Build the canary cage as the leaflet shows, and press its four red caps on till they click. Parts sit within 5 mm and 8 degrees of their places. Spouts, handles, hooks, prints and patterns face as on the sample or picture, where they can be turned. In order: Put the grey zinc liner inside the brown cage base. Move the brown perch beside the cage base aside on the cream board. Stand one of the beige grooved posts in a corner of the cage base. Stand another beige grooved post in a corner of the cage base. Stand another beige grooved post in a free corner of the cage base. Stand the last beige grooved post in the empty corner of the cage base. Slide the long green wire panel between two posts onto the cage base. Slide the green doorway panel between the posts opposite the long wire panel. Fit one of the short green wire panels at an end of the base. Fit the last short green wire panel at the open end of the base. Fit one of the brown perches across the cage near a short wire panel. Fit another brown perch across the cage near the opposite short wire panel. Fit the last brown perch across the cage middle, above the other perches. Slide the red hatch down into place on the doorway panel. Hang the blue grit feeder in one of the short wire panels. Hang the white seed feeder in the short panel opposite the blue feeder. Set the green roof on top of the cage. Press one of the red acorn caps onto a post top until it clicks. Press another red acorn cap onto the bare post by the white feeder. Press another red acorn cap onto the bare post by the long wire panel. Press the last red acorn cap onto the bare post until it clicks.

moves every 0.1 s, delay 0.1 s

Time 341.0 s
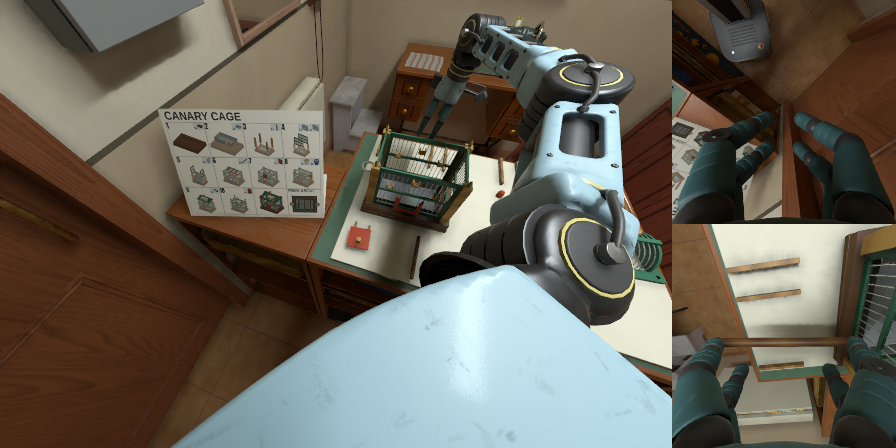C557 R588603401487599507449500414112t518431630i519571628m481553634r481450635e592545321 L402553277500600499405500469021t519518631i519482631m481481631r481518631e383526208 E470557

E644500
R499499499 E626500
E598500
E563500
hold
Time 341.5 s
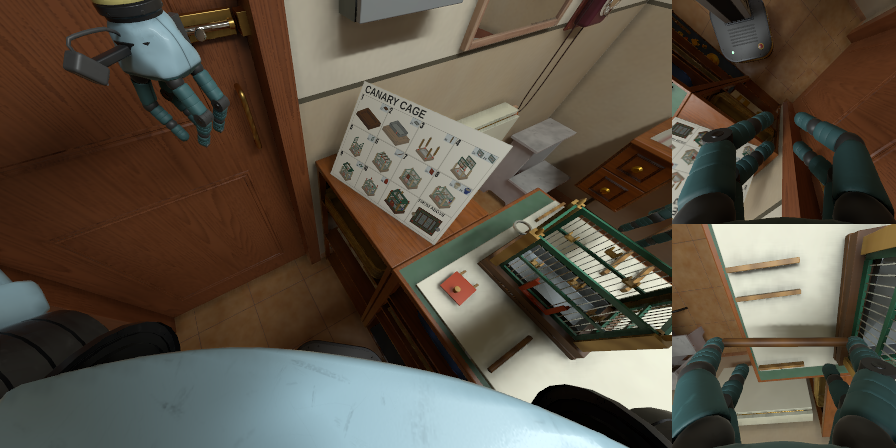C557 R676603307495599513406500466112t518431630i519571628m481553634r481450635e627545243 L453553331499600500407500537021t519518631i519482631m481481631r481518631e395526290 E510557

hold
hold
hold
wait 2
Ri500485505m500501500r500499500
Rt500509503i500488504m500505499r500495499 B499499495
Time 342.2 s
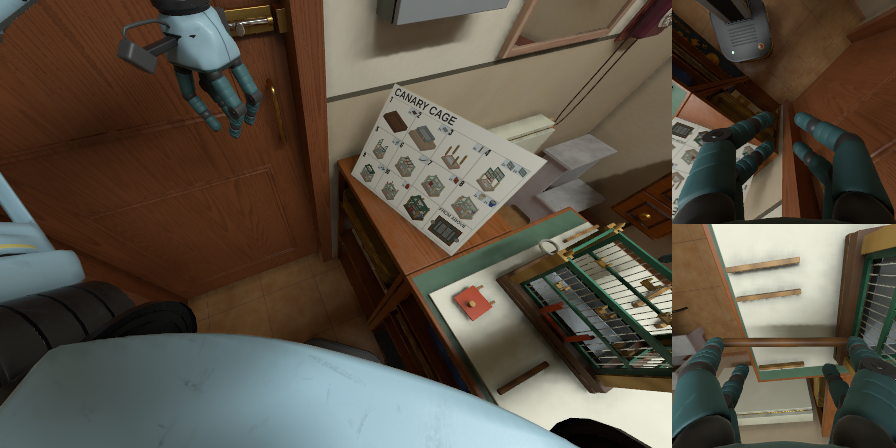C557 R681603294496599514404500473112t518431630i519571628m481553634r481450635e627545234 L460553334499600500410500543021t519518631i519482631m481481631r481518631e399526297 E514557

Rt500508503i500490504m500507499r500493499 B498496483
B496493467
Rt500508503i500485506m500501500r500499500 B493491453
Rt500510504i500481507m500495501r500505501 L502498497 B491489441
Rt500511504m500494501 B490487434
